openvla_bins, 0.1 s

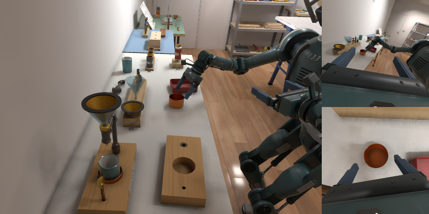R 112 -80 1250, -53 80 29, -32 -50 80, 104. L 338 -58 725, -31 -45 84, 95 -19 25, 110. Base. Camera 669, 3 -85 -53

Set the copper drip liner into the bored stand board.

123 132 130 128 128 128 241 128 128 128 128 128 128 255 128 128 128
